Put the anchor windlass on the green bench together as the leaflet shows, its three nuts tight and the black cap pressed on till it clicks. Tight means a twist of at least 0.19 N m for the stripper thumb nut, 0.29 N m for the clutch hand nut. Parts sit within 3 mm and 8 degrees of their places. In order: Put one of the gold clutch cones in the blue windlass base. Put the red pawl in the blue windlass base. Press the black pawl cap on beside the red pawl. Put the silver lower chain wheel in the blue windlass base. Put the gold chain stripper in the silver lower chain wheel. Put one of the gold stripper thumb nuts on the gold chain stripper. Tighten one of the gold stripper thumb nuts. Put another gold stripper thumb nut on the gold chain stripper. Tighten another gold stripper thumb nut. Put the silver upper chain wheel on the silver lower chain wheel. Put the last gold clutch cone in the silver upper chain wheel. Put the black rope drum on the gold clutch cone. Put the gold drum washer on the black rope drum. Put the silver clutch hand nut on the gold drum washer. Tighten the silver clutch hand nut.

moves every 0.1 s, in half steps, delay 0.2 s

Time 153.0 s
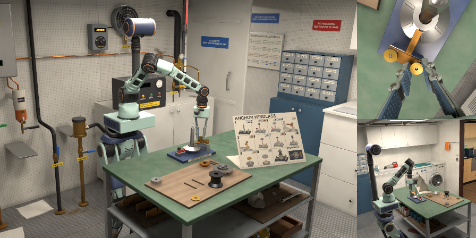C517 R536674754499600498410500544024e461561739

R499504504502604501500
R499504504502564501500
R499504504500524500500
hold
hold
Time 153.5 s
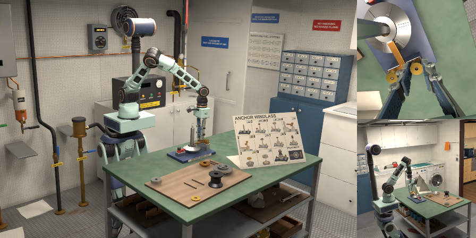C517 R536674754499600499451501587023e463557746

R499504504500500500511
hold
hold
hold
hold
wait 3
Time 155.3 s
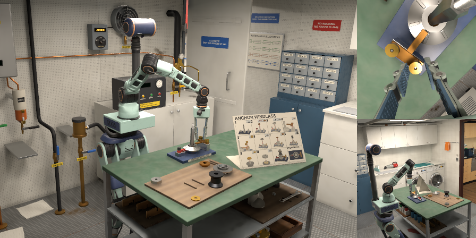C517 R536675755499600499406498466035e460566733

R500500500500396500500
R500500500499396502500e495534472
R498500499499398502500
R501500498500400500500
R500500500500398500500
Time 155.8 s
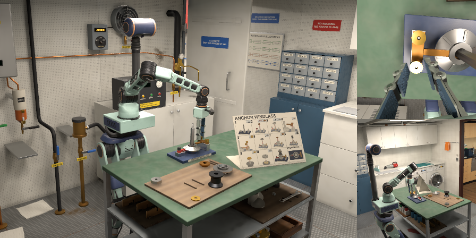C517 R536675755499600499466499406035e459575725

R500502500499398502500e498534477
R500502500499396502500
R501500498500396500500
R500500500500398500500e496532483
R497500500499398502500
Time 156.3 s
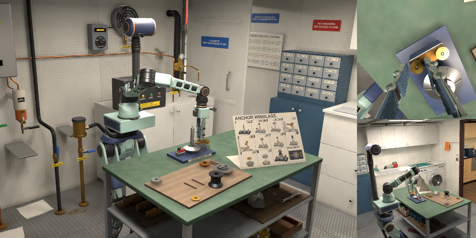C517 R536675754499600499560500420035e458583720

R498500499499398502500
R500500500499396502500e499528486
R501500498499396502500
R501502498499400502500
R500502500500400500500e501528490
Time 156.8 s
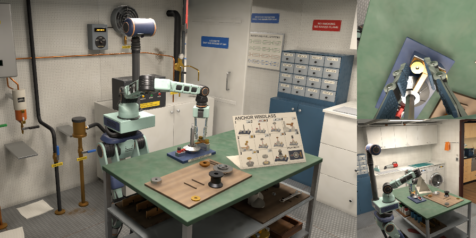C517 R536674754499600499600501506035e458591716

R500500500500398500500
R500500500499396502500e504528493
R500500500499400502500
R499500502499406502500
R500500500499442502500
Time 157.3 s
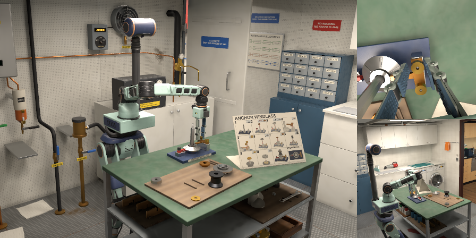C517 R536675755499600499551501586035e458598714

R502500501500480500500
hold
R498500499500500500465
hold
R500500500
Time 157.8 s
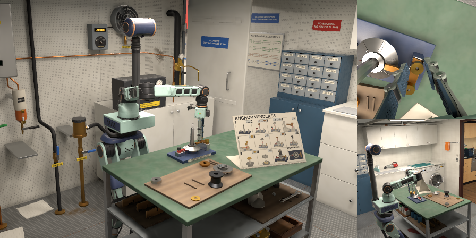C517 R536675754499600499527501596031e458599714

hold
hold
hold
R500500497500508500500
R500500497500548500500e502498501
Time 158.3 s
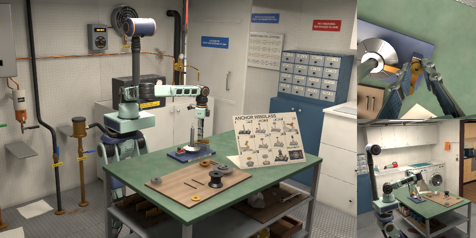C517 R536675755499600499527501596023e458599714

R500500497500590500500
R500500497500608500500
R500500497500610500500e498478506
R500500497500612500500
R498500496501612498500
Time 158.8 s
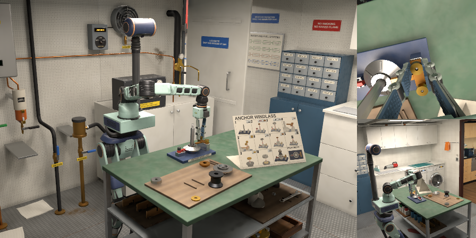C517 R536675755499600499586501552023e458595715

R498500496500610497500
R497498497498610499500e498472512
R498498499500610500500
R498498499500612500500
R497498500500610500500
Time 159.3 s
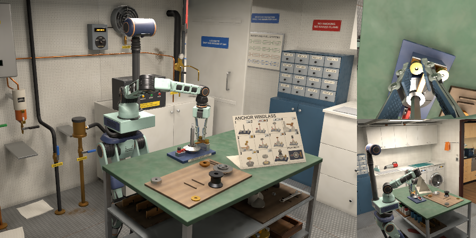C517 R536675755499600499582500443023e458587718

R497498500500612500500e500468516
R497498500501610498500
R497498500501610498500
R497498500500612500500
R497498500500610500500e503468521
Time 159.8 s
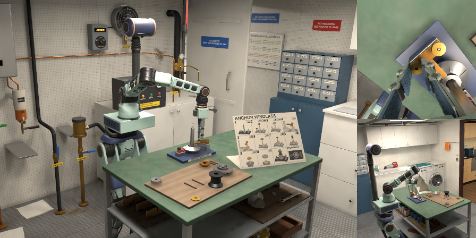C517 R536675754500600499501499400023e458578723

R497498500501610498500
R497498503501610498500
R497500503501610498500
R497500503501610498500
R497500503501610498500
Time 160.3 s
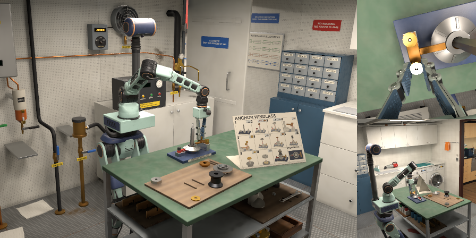C517 R536675754499600499414499449023e460569730

R497500503501612498500e505472531
R497500503501608498500
R497500503501608498500
R497500503500610500500
R497500503500602500500
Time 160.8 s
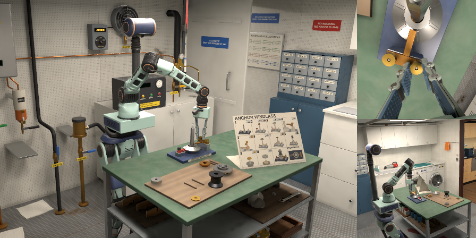C517 R536675754499600499412500548023e461561739

R497500503500564500500
R497500503500522500500
hold
hold
R497500503500500500512
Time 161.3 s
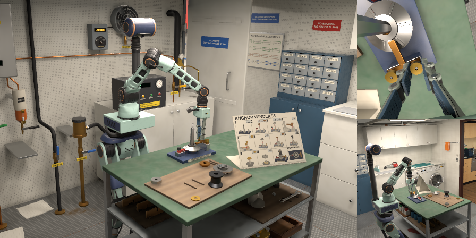C517 R536675754499600499446500584023e463557744

hold
hold
hold
R500500500500492500500
R500500500500456500500e496512480
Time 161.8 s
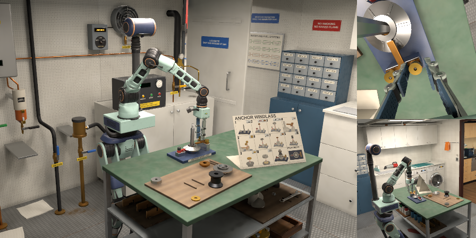C517 R536675754499600499446500584035e463557744

R500500500500418500500
R500502500500402500500
R500500500499398502500
R500500500499396502500e491532464
R501500498500398500500
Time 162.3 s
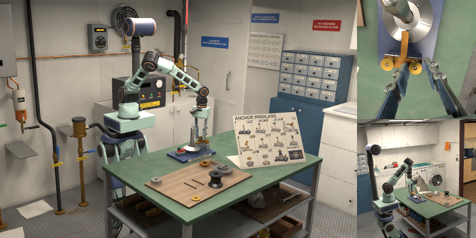C517 R536675755499600499404500528035e461562738

R501502498500400500500
R500500500499400502500
R500500500499400502500
R498500499499400502500e495534469
R500500500500396500500
